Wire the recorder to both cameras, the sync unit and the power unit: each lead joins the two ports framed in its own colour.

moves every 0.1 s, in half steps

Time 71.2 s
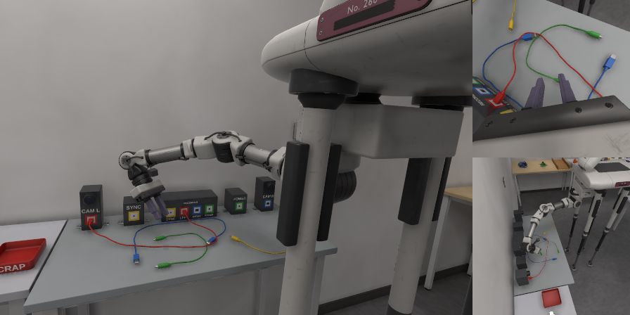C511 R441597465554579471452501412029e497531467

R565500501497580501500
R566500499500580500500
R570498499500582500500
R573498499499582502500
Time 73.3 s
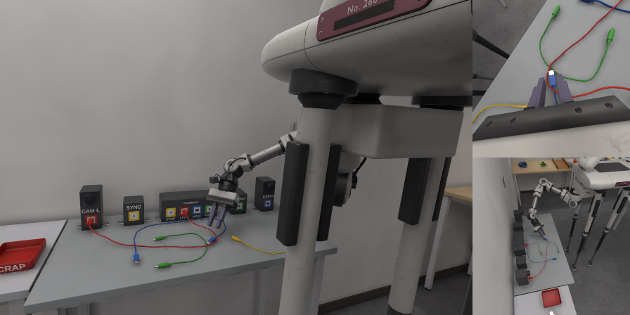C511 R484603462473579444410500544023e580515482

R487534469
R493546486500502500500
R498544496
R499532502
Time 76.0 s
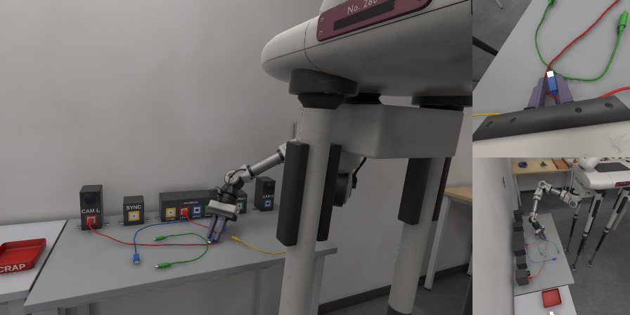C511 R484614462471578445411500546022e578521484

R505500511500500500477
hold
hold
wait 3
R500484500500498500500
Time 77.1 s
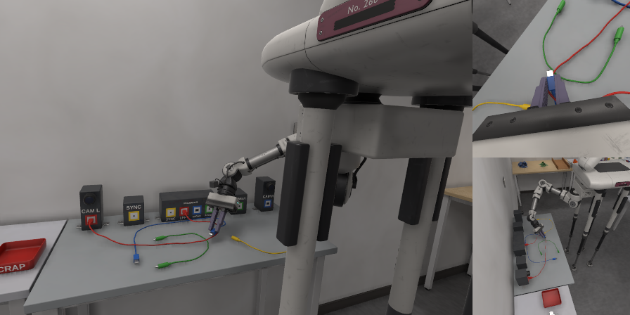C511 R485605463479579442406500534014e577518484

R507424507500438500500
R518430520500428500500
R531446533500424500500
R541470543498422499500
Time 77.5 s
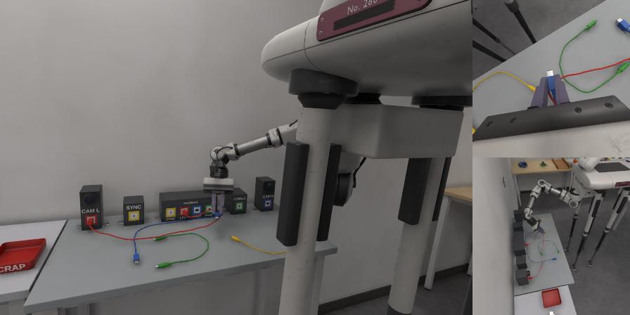C511 R488591467507579439401499487014e568515485

R546490546498422499500
R548504547500422500500
R547508549500422500500
R546508546500422500500
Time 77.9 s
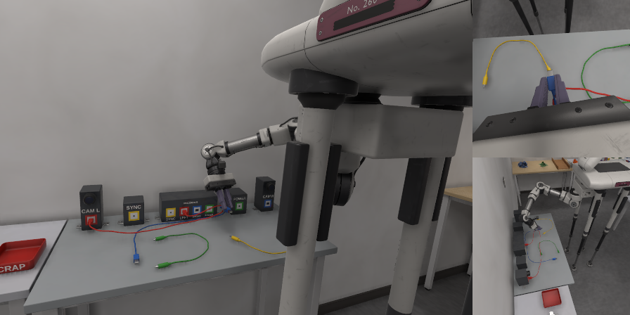C511 R498590476538578451422499437014e560516486

R543508546500422500500
R543510544502422501500
R541508542502422501500
R541508542500422500500
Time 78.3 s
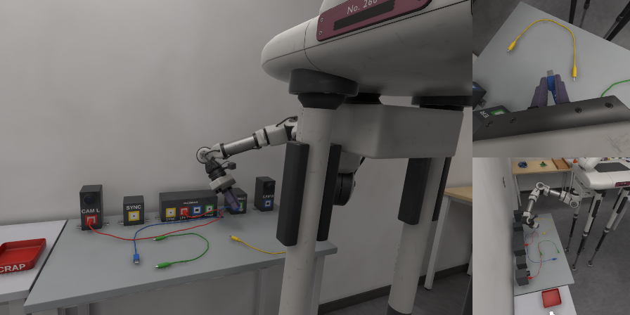C511 R506592485558579479467500406014e557516486

R540508544500422500500
R541508542500422500500
R541508542499422502500
R541508542499422502500
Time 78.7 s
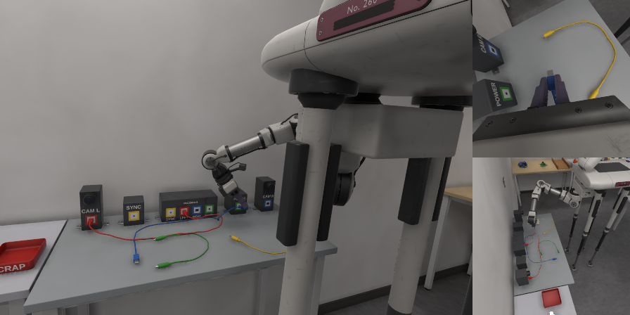C511 R515594494560579513521500402014e563512484

R540508544501422503500
R543508544502422501500e579486479
R543508544500422500500e602506478
R542510545499422502500e620522470
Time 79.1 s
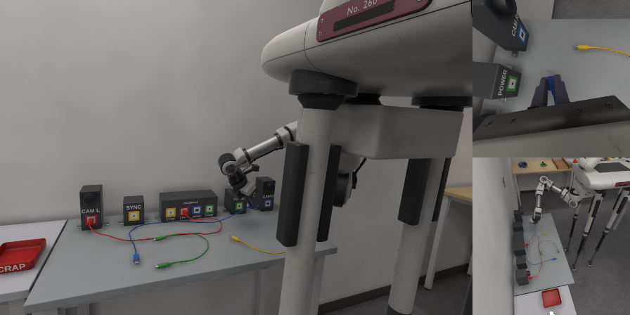C511 R523595504544579543570500428014e579509480

R542508548499422502500e633532457
R546508550502422501500e640528440
R549510553502422501500e630508422
R549512555502422501500e619496409
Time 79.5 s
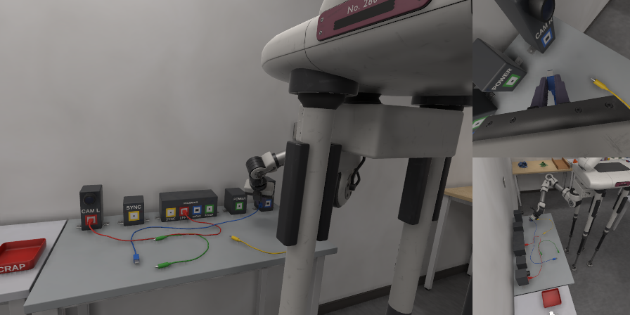C511 R533597514515579559597500475014e606513469

R551516556501424503500e614518403
R549520555501432503500e592524415
R543526554502442501500
R532528549502456501500
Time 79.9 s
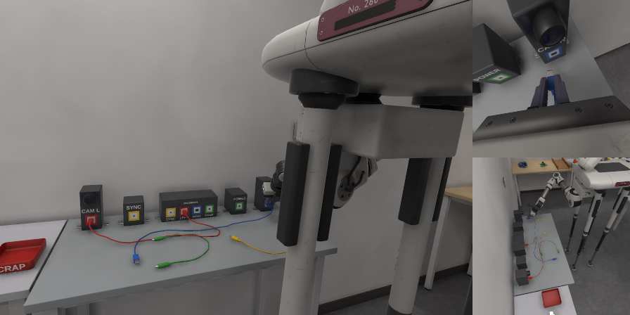C511 R542601525485579560597501523014e624516452

R521526541500470500500
R509520533500484500500
R499510526500492500500
hold
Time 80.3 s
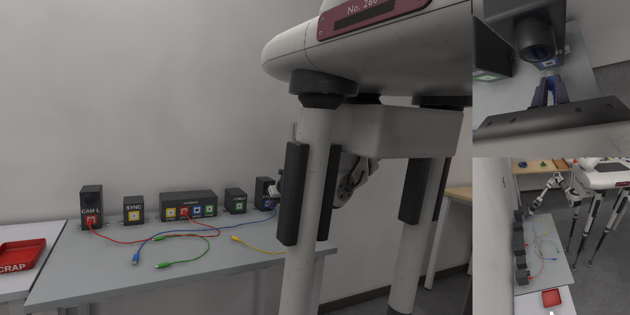C511 R545605532477579557593501537014e624515452

R497500505
R500500500
hold
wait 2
R501498503501500498500
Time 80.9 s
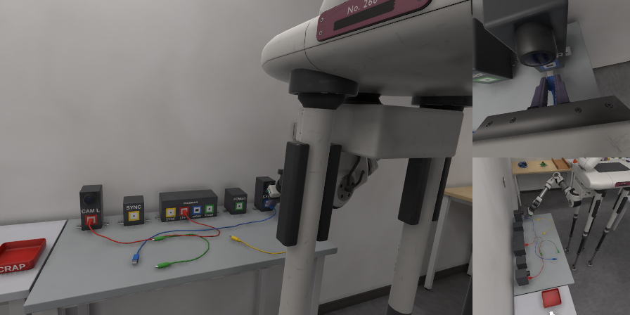C511 R545605533476579557593501537014e623515453

R502498504502500497500
R502498504
hold
R499500504
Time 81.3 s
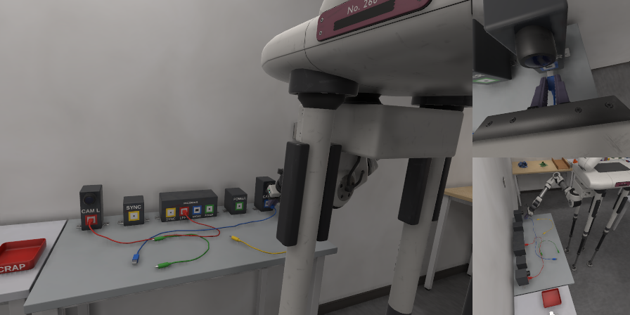C511 R545605533478578558593499537014e623515453

R497500508
R495500511
R493500514
R492500519
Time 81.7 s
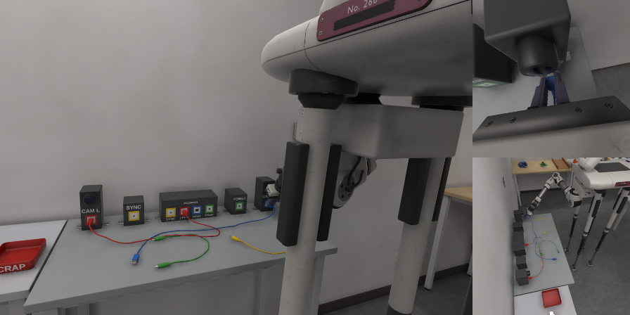C511 R544605536478578558593499537014e622515455

R491500520
R495500518
hold
hold
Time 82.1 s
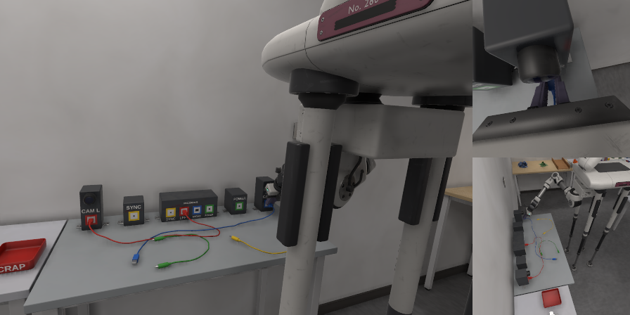C511 R543605537478579557593499537014e620514456

hold
R498500506
R501500503
R500500500
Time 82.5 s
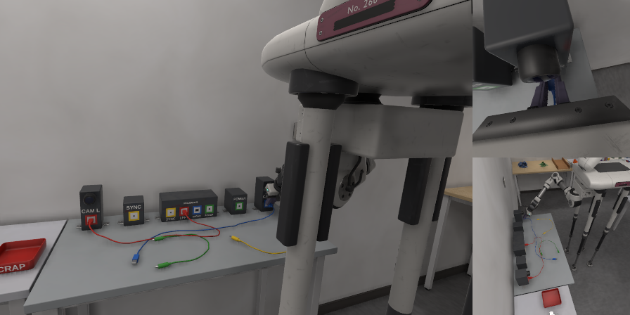C511 R543605537478579557593499537014e620515456

hold
hold
R500500500500500500514
hold
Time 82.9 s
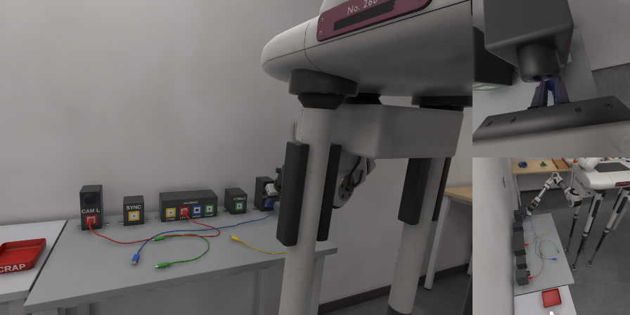C511 R543605537478579558593499537015e621515456

hold
hold
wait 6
R502504497
R504508493501500503471
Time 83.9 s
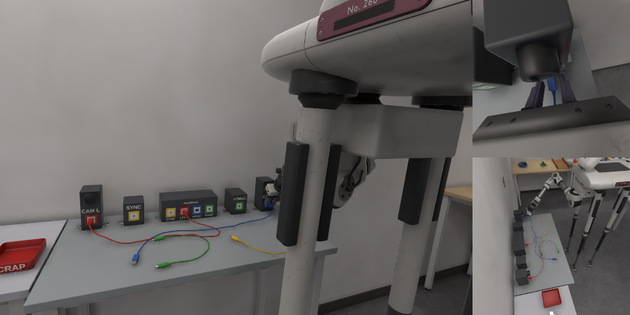C511 R544605537478578558593499537028e621515456

R504508493
hold
hold
hold
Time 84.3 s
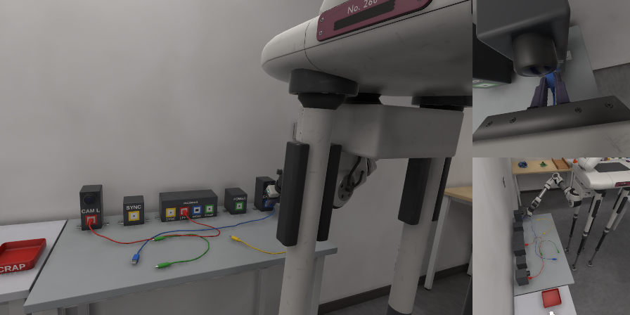C511 R544606536476578558593500537015e622517455

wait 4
R497500508
R495502514501500498500
R493502522
R491502528
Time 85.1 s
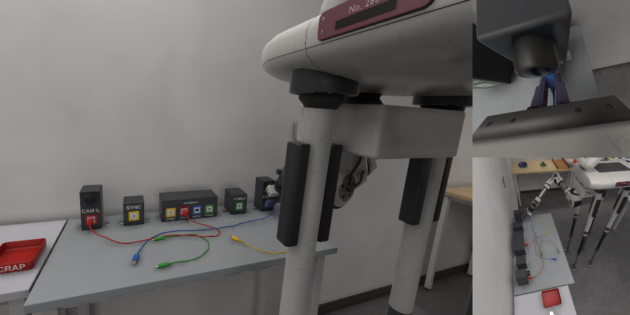C511 R544606536477579557593500537015e621516456

R491502528
R494502520
R497502512
R498502506
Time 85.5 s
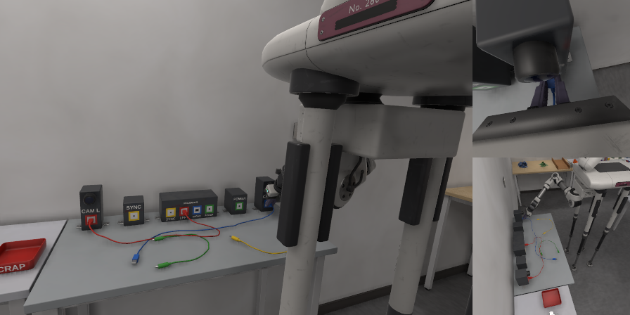C511 R544606537477579557593500537015e620516457

R502502501
R502500497
hold
R502500497
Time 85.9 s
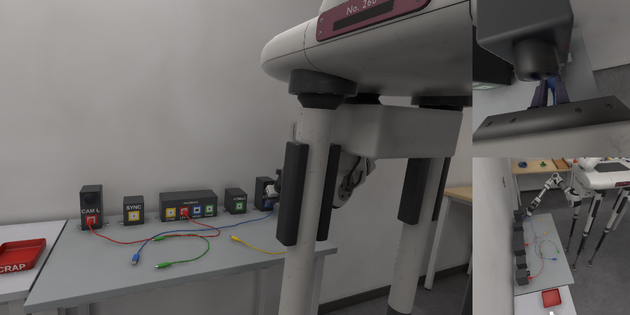C511 R544606537477578558593499538015e621517456

hold
hold
R502500497500500500514
hold
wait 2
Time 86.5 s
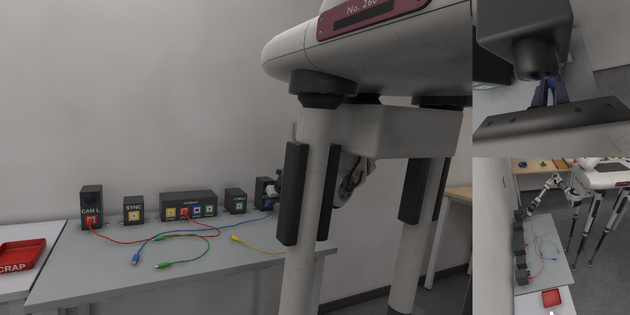C511 R544607537477578558593499538020e622517456

hold
hold
hold
hold
R503490492
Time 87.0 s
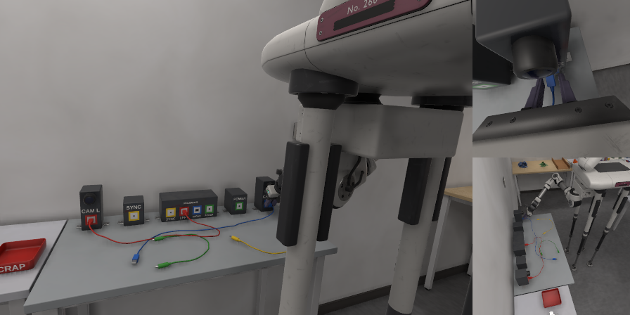C511 R544606537477578558593499538029e622517455

R505476482
R505458465498500499500e520484467
R499448451492500497500e527490460
R491444436485500494500e524496465
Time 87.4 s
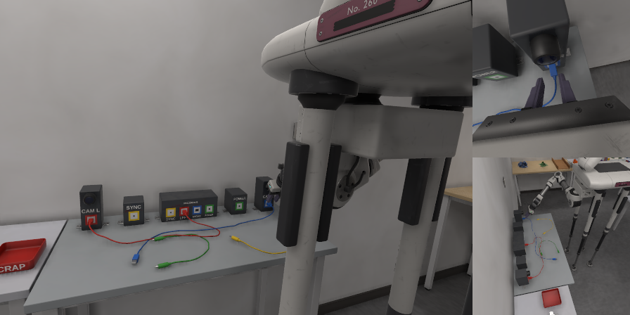C511 R545598529478580556593499537029e625514450

R477444424477500491500e509486480
R465450416472500488500e498490499
R457456413467498488500e490500515
R453460413466498486500e481502528
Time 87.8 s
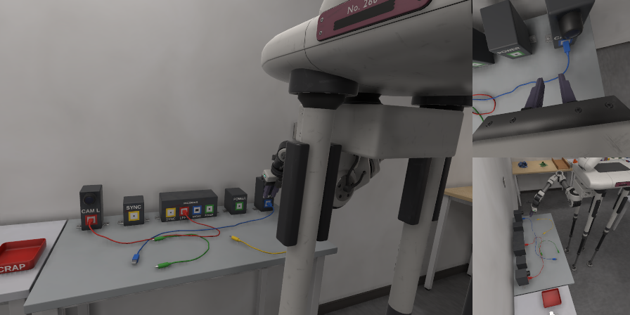C511 R538588512485591539593500538029e626512448

R452462414467500488500e468484534
R456464422472500491500e467482531
R463468434478500493500e477504530
R473478450485500494500e486514524
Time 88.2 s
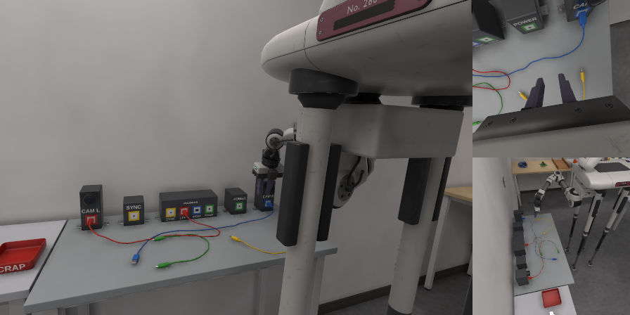C511 R530580496491597522593500538029e621511454

R482486466491500496500
R490494483
R496496495
R500500500
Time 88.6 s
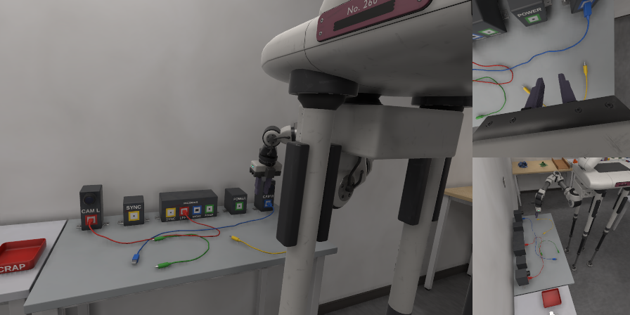C511 R528579493492598520593500538029e619511456

hold
hold
R497500498499500502500
R488502492497500505500
R474502485493498507500e494502508
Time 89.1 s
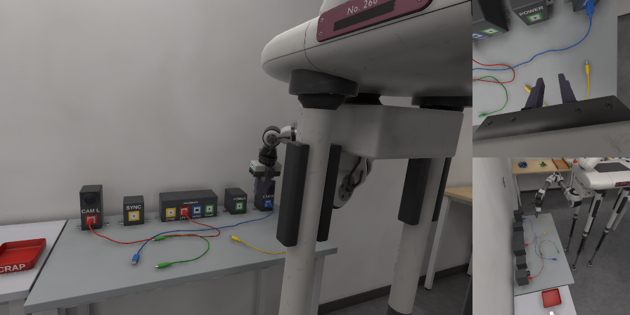C511 R526579492490598518592502538029e619512456

R461502476489498512500e487500513
R448502467484498516500e484500516
R434500458479498520500e480504523
R423496450474498524500e478506526
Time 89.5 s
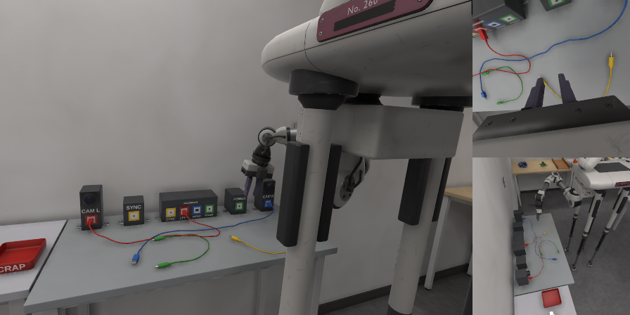C511 R515580485479597506591518538029e616512459

R412490440469500527500e474506528
R403482429465502530500e470506530
R397474420461504532500e466508532
R390464416456506533500e462510535
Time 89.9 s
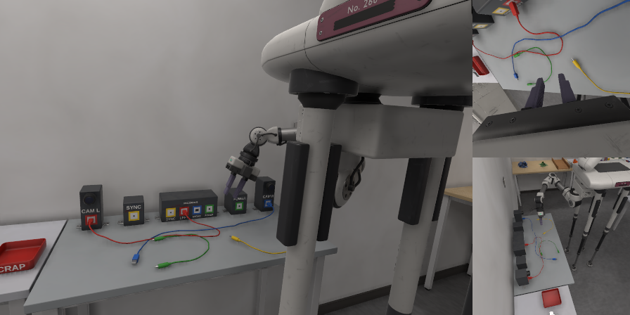C511 R495576470459589483585545529029e609513466

R386452411451508532500e455510537
R383440409447510532500e449514540
R382430410443514531500e447512539
R383420416437518529500e441512537
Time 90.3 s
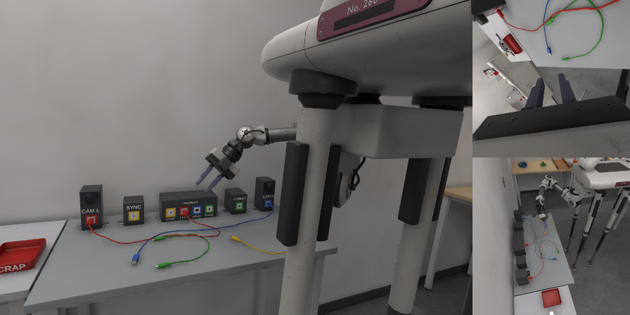C511 R471563452439567457574568500029e599514474

R386414423433522524500e436514537
R386410432430524521500e432516536
R387412442427528515500e426516534
R391418455425532507500e424516530
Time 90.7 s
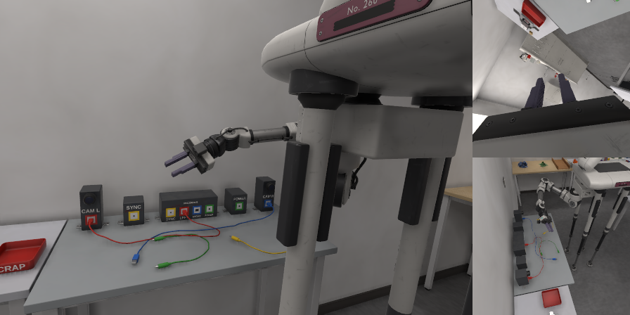C511 R448545438424533445561564454029e585516481

R393428466423534499500e420518528
R395444477424536492500e415518525
R398466484425536486500e413518521
R402488487428538475500
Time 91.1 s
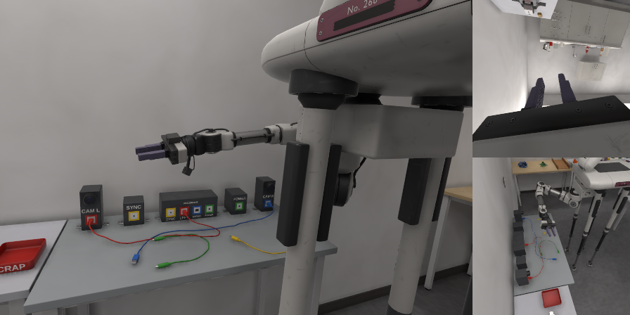C511 R427535433412512453548525416029e568518486

R410514487431538466500
R420536482434536458500e409518506
R430560474438536453500
R445582463443534445500e412516498
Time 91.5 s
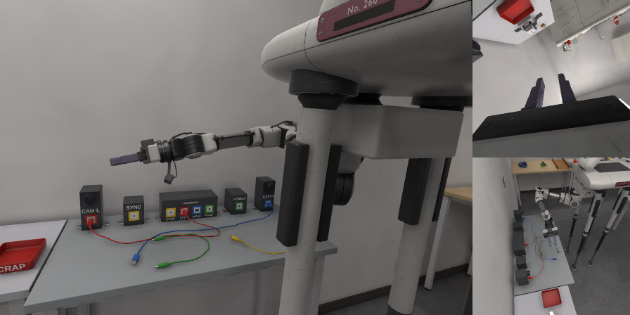C511 R411544429408523469524472407029e549522487

R463596451449530439500e412510491
R479604452454532435500e415508486
R489602478460540431500e425512486
R495592514466548433500e437516486
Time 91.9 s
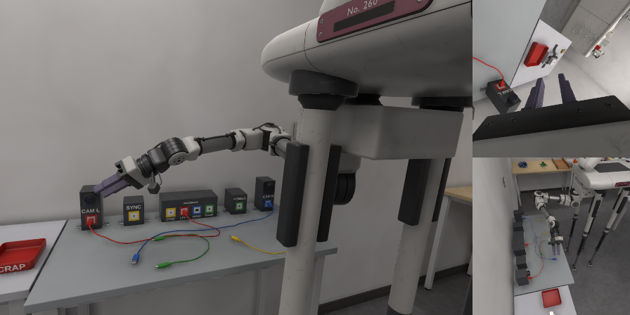C511 R407564422419555479481442421029e532524485

R503578538471552437500e449516487
R516570540476552440500e457514488
R527562531479550442500e460514487
R537554520482546444500e459518486
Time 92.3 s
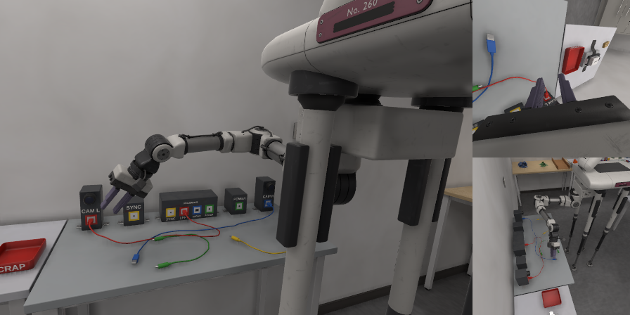C511 R411578429443582492433448447029e523528482

R544546510484540448500e463516487
R547538503488534451500e467514488
R547530498490528454500e468510486
R545520494490524457500e470512487
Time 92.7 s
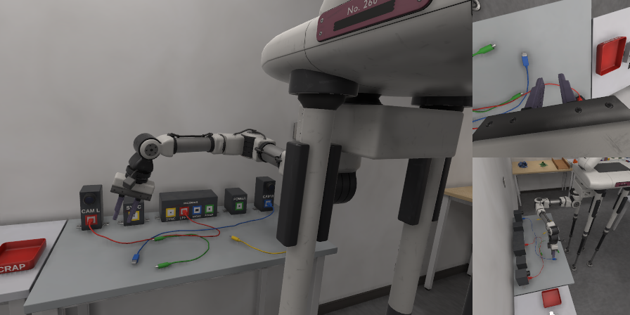C511 R420586430472596494409472469029e516531480

R544514491493522461500e476508489
R542510492494518467500e476508489
R534506492496514471500e484508492
R528500495497510476500e482504490
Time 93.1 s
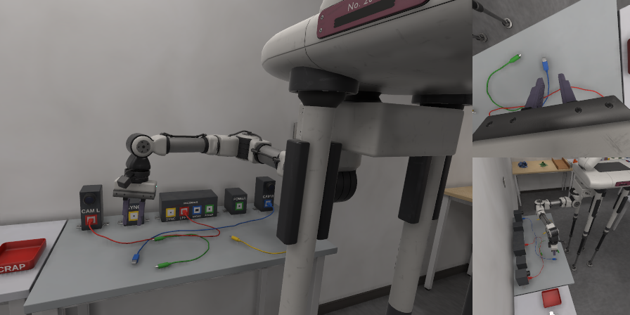C511 R428587428494599492402492481029e512533478

R522502493498508482500e486508493
R515498496499504487500
R509502497500502493500
R504502501
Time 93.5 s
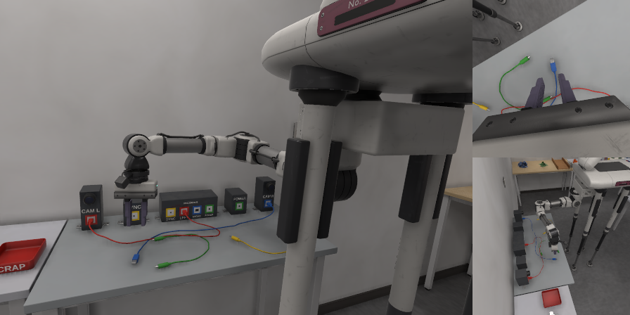C511 R431587427502600492401500484029e510534477

hold
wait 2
R499508502496500499500
R499516504488500499500
R498526506478502497500
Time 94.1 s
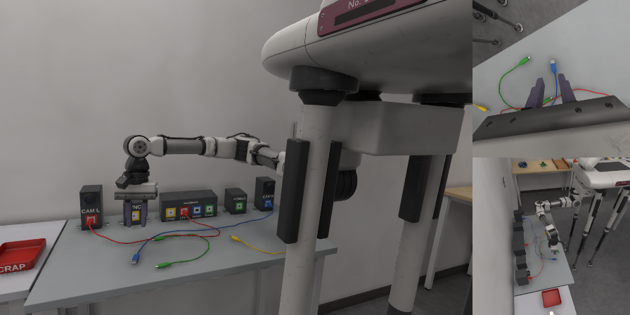C511 R431589428502599488401500484029e510536477

R499534509469502496500
R499540509458500494500
R498544511451500493500
R498542511454500493500e516568498
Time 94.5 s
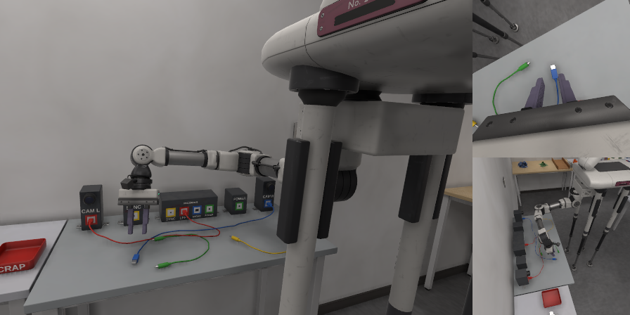C511 R430596430506592462401500485029e514549478

R499538509463500494500
R498528506473500496500
R499522504484500499500
R501512503493500500500
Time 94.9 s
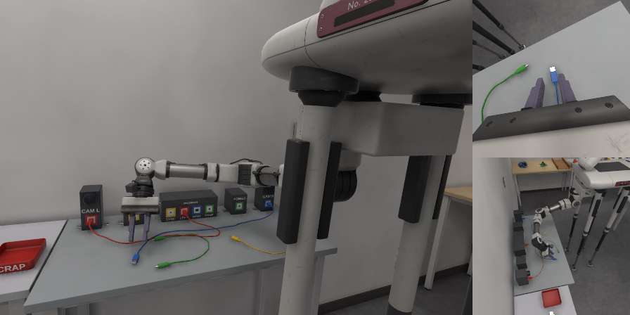C511 R430603431508582443401500485029e515558477

hold
hold
hold
hold
R498512496
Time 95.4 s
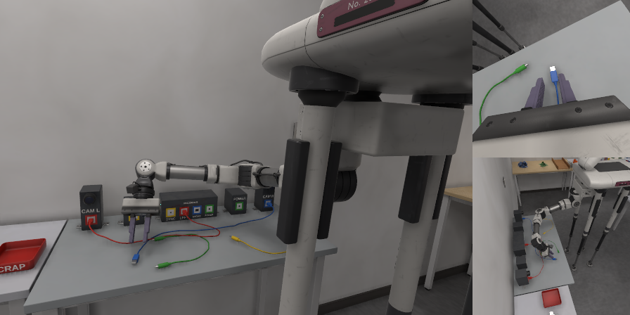C511 R430603431508582443401499485029e516559477

R497524491
R496540485501500498500
R497548483e494518491
R499544487e497516493
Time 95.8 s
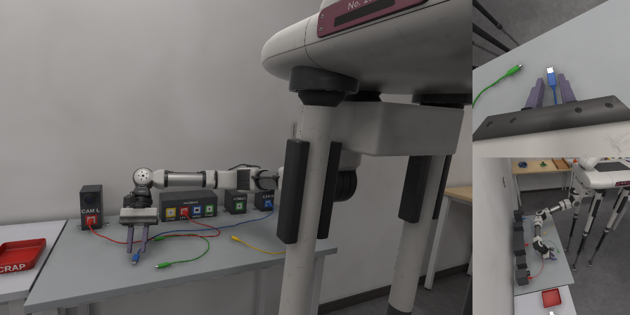C511 R429612429509582443401500485029e514562476

R501532491e501512496
R501516496
hold
hold
R500500500500500500471
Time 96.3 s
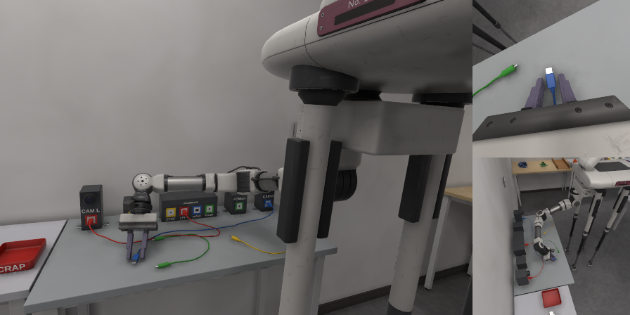C511 R430615428509582443401500485029e514564475

hold
hold
hold
hold
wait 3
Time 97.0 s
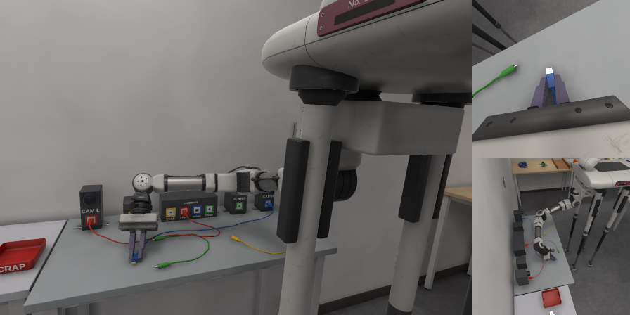C511 R430615428509582443401500485015e514564475

R500484500500504500500
R500468500500508500500
R503450507500518500500
R507444512500532500500e541482525
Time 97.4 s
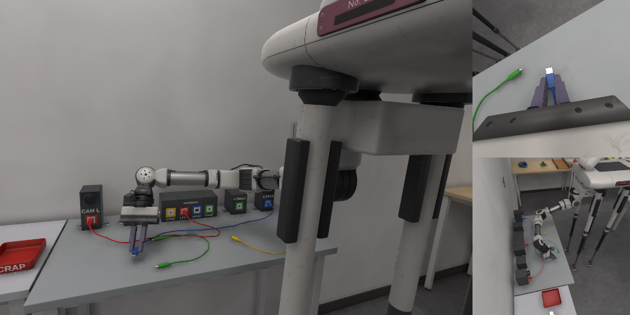C511 R430608429504582443400500494015e516562477

R516444530500548500500e570482536
R527450545500560500500e592486538
R534468560498570499500e613494536
R537486564498574499500e619500528
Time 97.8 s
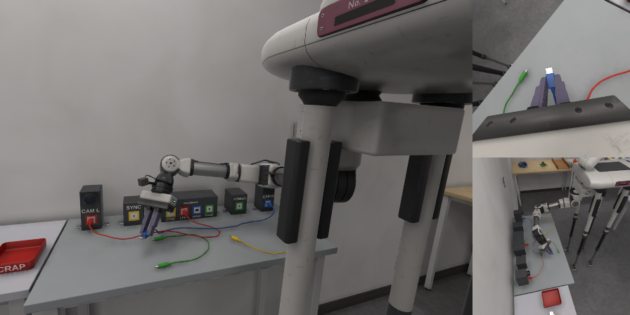C511 R435599438479582447407500537015e534559484

R536498565498576499500e620502519
R535500562500578500500e611498510
R536500561500578500500e601494504
R534500560500578500500e589490500
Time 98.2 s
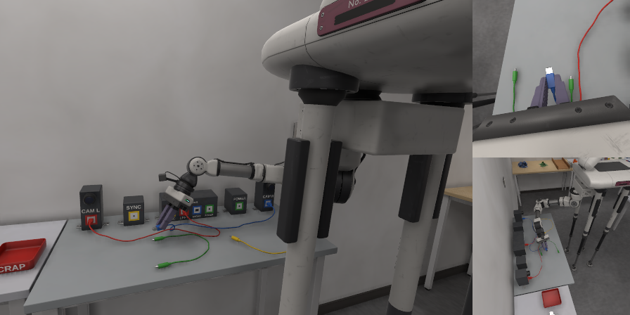C511 R443599451454582465440500580015e557559486

R533502559500578500500e577488497
R531502557498578499500
R532500556498578499500
R532502556499578497500
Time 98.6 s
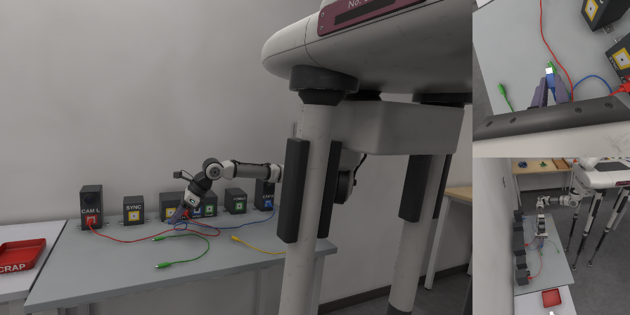C511 R449599463443582494491501600015e571558485

R533502559501578498500
R533502561500578500500
R535500562500578500500e505514496
R537500564500580500500e491510499
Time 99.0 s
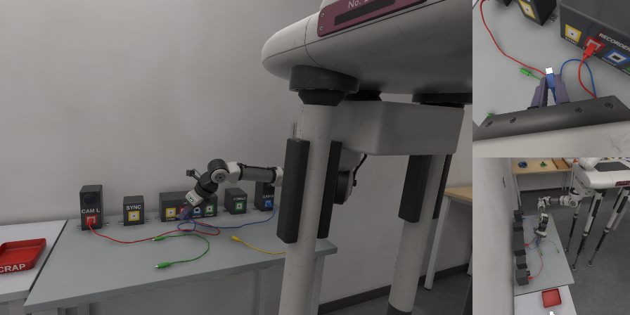C511 R456600475448582525544501590015e574561484

R537502566501580498500e482510502
R540506569500576500500e481514499
R540514569500570500500e484514499
R538520565498562499500
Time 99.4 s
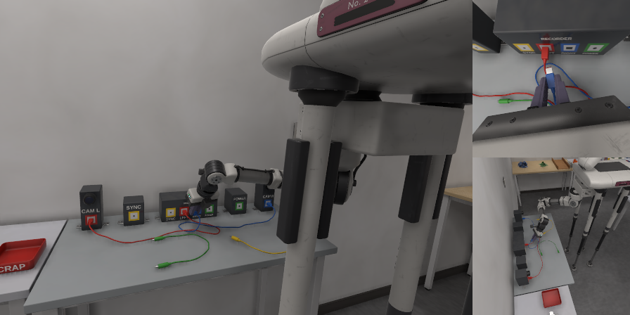C511 R464601489467582547583501556015e572563484

R529526553499546497500
R520528545501532498500
R510522536501518498500
R502512526500508500500
